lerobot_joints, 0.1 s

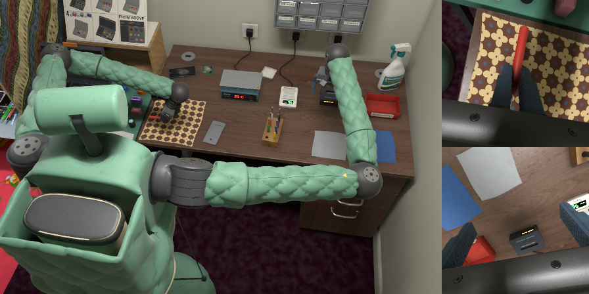R joints 45 71 -37 95 77 -100 28, 724 -649 430, 0 0 -100, 21 98 0, 110. L joints 84 24 -111 108 76 -101 -2, 640 67 255, 0 51 -86, 100 0 0, 11. Torso joints 698. Base. Camera -483 -491 1673, 57 15 -81, 19 -98 -5
{"right_j1.pos": 45.4, "right_j2.pos": 71.2, "right_j3.pos": -37.3, "right_j4.pos": 94.8, "right_j5.pos": 77.4, "right_j6.pos": -100.0, "right_j7.pos": 28.3, "right_grip.pos": 100, "left_j1.pos": 84.5, "left_j2.pos": 23.8, "left_j3.pos": -110.7, "left_j4.pos": 108.2, "left_j5.pos": 75.9, "left_j6.pos": -100.6, "left_j7.pos": -2.3, "left_grip.pos": 10, "t1.pos": 698.0, "forward.pos": 0.0, "left.pos": 0.0, "turn_left.pos": 0.0}

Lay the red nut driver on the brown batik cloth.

{"right_j1.pos": 45.4, "right_j2.pos": 71.2, "right_j3.pos": -37.3, "right_j4.pos": 94.8, "right_j5.pos": 77.4, "right_j6.pos": -100.0, "right_j7.pos": 28.3, "right_grip.pos": 100, "left_j1.pos": 83.9, "left_j2.pos": 23.8, "left_j3.pos": -112.3, "left_j4.pos": 107.6, "left_j5.pos": 74.7, "left_j6.pos": -101.5, "left_j7.pos": -2.2, "left_grip.pos": 0, "t1.pos": 698.0, "forward.pos": 0.0, "left.pos": 0.1, "turn_left.pos": 0.0}
